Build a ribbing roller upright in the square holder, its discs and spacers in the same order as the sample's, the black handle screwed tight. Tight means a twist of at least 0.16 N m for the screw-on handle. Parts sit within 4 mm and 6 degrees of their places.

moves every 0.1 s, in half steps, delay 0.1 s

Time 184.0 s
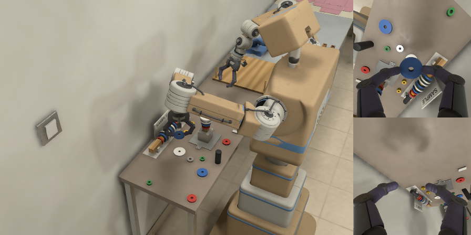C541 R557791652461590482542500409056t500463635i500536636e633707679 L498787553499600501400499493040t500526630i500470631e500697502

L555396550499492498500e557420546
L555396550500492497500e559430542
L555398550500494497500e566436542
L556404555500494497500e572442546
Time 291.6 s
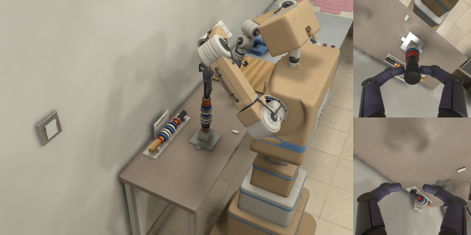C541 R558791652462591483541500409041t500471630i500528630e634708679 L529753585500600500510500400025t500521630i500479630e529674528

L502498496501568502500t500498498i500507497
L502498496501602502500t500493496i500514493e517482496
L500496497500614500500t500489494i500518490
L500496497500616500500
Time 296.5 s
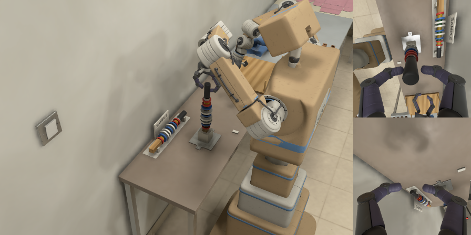C541 R558791652461591483541500409041t500471630i500528630e634708679 L529753584500600500414500551033t500526630i500476631e529674528

L502498496500380500500e502504506
L500498497500380500500e501504504
L500498497500382500500e503500503
L502498496500380500500e503500503
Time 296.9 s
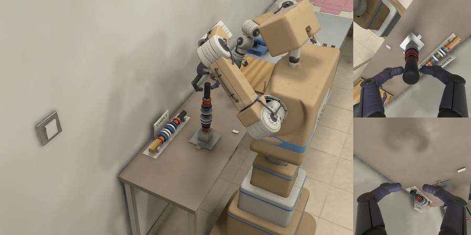C541 R558792652462591483541500409041t500471630i500528630e634708679 L529753585500600500406500466033t500526630i500476631e529674528

L502498496500380500500e501504504
L500498497500380500500e501504504
L500498497500378500500e503502503
L502498496500404500500
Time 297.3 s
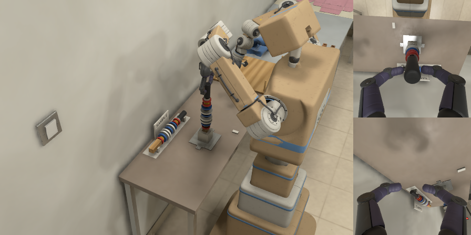C541 R558791652462591483541500409041t500471630i500528630e634708679 L529753585500600500467500406033t500526630i500476631e529674529

L502498496500454500500
hold
hold
L503498495t500493500i500506500
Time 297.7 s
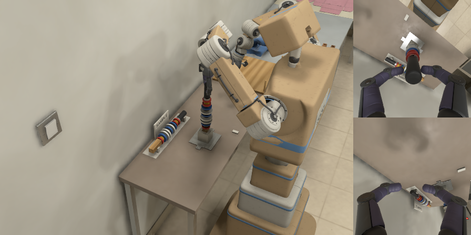C541 R558791652462591483541500409041t500471630i500528630e634708679 L529753585500600500510500400033t500526630i500476631e529674529

L503498495500504500500t500497500i500503499
L503498495500516500500t500493498i500510496
L503498497500536500500t500490495i500516491
L502496496501570502500t500486492i500521488e513486497
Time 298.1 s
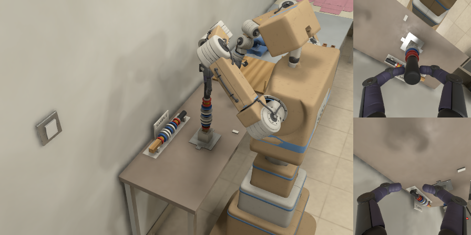C541 R558791652462591483541500409041t500471630i500528630e634708679 L529753584500600500505500400025t500521630i500480630e529674529

L502496496503602500500t500487493i500519489
L502496496502616499500t500485493i500521489
L500496497500620500500i500522488e524480498
L500496497500618500500
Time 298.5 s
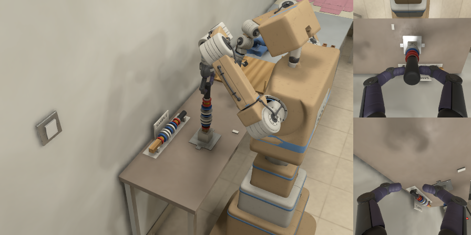C541 R558791652461591483541500409041t500471630i500528630e634708679 L529753584500600500442500418022t500519629i500481629e531671527

L502496496500618500500t500486492
L500498497500618500500
L500498497503620500500
L502498496502620499500
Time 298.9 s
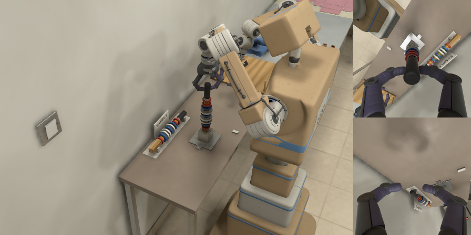C541 R558791652462591483541500409041t500471630i500528630e634708679 L529753584500600500400500492022t500519630i500481630e536667527

L502496496500620500500e513496503
L502496499501618502500e504502505
L502498499503618500500e500502503
L502498496500618500500e500502503
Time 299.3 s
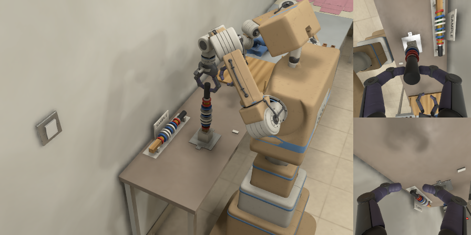C541 R558792652462591483541500409041t500471630i500528630e634708679 L529753584500600500431500573022t500519630i500481630e538666526

L502498496500616500500e501502504
L500498497501584502500
L500496497501554502500e498502501
L502496496500540500500
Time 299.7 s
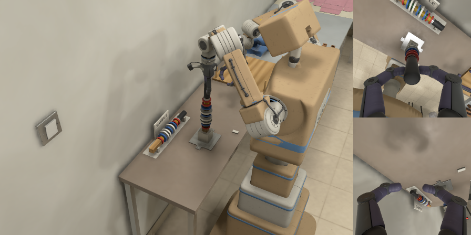C541 R558791652461591483541500409041t500471630i500528630e634708679 L529753584500600500502500600022t500519630i500481630e539665526

L500498497502536499500
L500496497502536499500
L502496496500536500500e498504504
L500498497501536502500
